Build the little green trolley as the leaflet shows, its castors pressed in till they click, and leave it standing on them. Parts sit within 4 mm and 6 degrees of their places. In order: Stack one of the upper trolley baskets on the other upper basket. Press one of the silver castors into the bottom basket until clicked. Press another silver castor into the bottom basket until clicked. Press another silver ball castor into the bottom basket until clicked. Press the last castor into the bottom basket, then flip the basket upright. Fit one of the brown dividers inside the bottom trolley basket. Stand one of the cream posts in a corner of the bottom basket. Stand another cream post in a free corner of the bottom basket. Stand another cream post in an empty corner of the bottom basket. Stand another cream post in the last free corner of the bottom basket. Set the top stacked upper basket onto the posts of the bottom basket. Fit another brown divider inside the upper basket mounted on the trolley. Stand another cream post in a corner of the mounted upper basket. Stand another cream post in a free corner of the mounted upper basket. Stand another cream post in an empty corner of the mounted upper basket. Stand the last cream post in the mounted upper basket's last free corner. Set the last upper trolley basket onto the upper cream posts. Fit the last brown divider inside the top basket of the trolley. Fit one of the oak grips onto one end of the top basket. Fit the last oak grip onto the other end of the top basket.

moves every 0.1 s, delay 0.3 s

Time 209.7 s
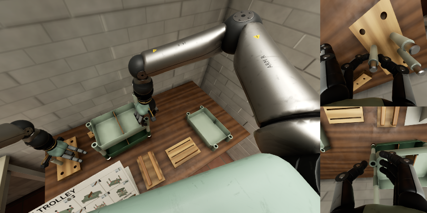C552 R485636334500600500414500448028t500476645i523522646m500522647r477522647e553535336 L369685302500600500401500514014t500516643i523406637m500484646r477404635e364563246

L522457516
L524456518r500505503e504480513
L524455518i500504502m500554451r500507504
L524456518499499500500i500505502
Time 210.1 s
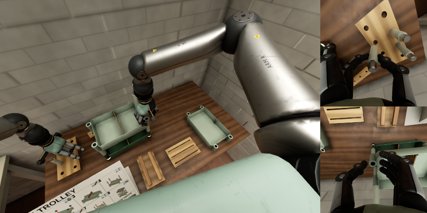C552 R485636335500600500414500448028t500476645i523522647m500522647r477522647e553535336 L375670307500600500401500513014t500516643i523415642m500484646r477413640e363557245

L525456518
L525457517500499500500i500504502
L525455518e512473520
L525455518e515465521
